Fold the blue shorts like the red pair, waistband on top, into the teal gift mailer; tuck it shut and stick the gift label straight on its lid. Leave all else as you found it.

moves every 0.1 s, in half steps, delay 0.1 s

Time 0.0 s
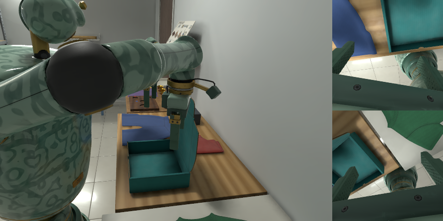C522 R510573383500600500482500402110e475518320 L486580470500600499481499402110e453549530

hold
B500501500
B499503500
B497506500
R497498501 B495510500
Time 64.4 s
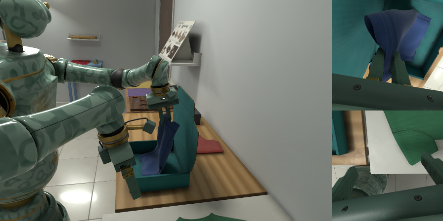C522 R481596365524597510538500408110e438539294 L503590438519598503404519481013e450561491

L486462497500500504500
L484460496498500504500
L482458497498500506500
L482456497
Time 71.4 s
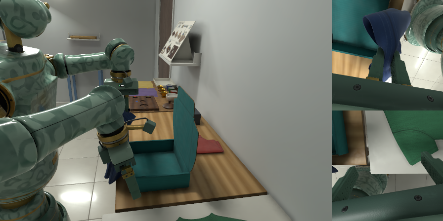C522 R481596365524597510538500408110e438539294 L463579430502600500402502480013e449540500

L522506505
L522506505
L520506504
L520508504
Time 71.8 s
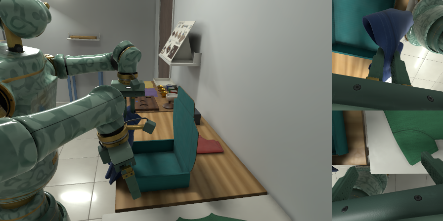C522 R481596365524597510538500408110e438539294 L469581431500600500402500480013e449542500

L522510505
L521510506
L521510506e502518494
L522510505e503520493
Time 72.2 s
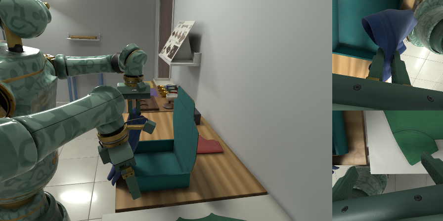C522 R481596365524597510538500408110e438539294 L474584432500600500402500480013e449544500

L522510505500500500500
L522510505
L522512505
L520512504
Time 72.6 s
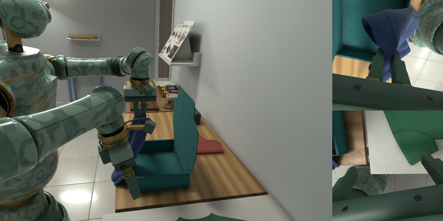C522 R481596365524597510538500408110e438539294 L478586433500600500402500480013e450548498

L517510505
L517510505
L520512504
L522512505
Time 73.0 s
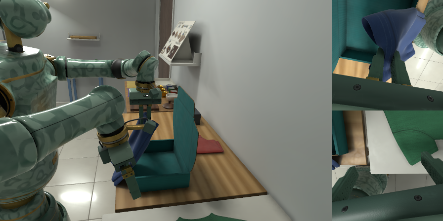C522 R481596365524597510538500408110e438539294 L483589434500600500402500480013e450551497

L522512505
L520514504
L520514504
L517512505
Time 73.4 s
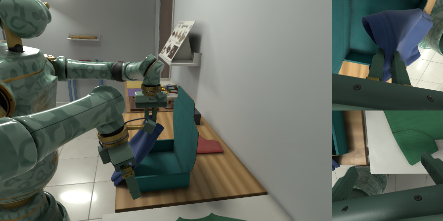C522 R481596365524597510538500408110e438539294 L488592435500600500402500480013e450553496

L516512504
L514510503
L514508503
L510504502
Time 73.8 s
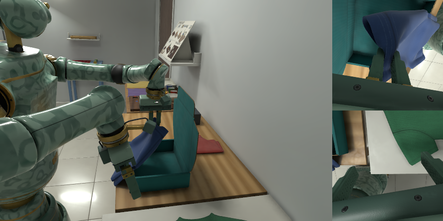C522 R481596365524597510538500408110e438539294 L492595436500600500402500480013e450556494

L504502502
L500500500
hold
hold
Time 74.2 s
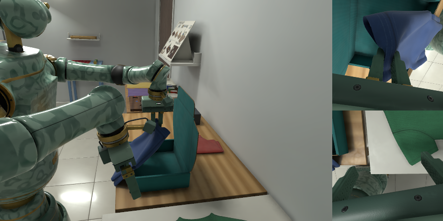C522 R481596365524597510538500408110e438539294 L494596436500600500402500480013e451557493

hold
L502500501
L506500502501500498500
L510500502502500496500e500510494
L512500503502500494500
L516502504503500493500
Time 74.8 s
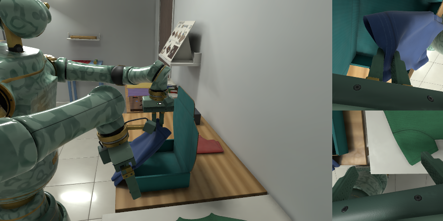C522 R481596365524597510538500408110e438539294 L495596436501600500402501480013e451558493

L519502506501500492500
L520504504502500490500
L520506504502500490500
L520506504502502490500
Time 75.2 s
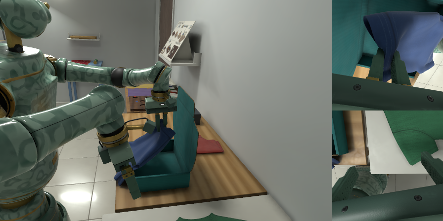C522 R481596365524597510538500408110e438539294 L499597437506600501402506480013e451559492

L519504506503502488500
L517504505502500490500
L516504504502500490500
L512506503502500490500
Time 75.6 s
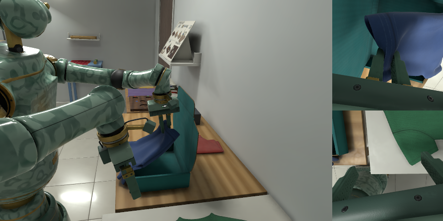C522 R481596365524597510538500408110e438539294 L504598438515599503403515481013e450561491

L510506502502500490500
L510506502502500490500
L510506502502500490500
L510508502502500490500
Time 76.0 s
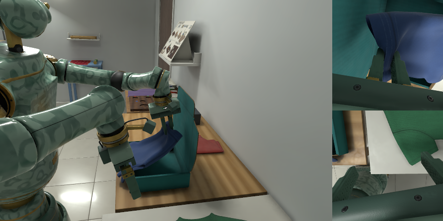C522 R481596365524597510538500408110e438539294 L507600438522597505404522481013e450563492

L509508504502500490500
L507508503502500490500
L507510503502500490500
L506510500502500490500
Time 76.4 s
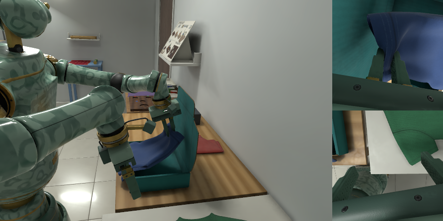C522 R481596365524597510538500408110e438539294 L509602439528596506406529481013e449566492

L506508500501500492500
L504508502501500492500
L502510501501500492500
L502510501502500494500
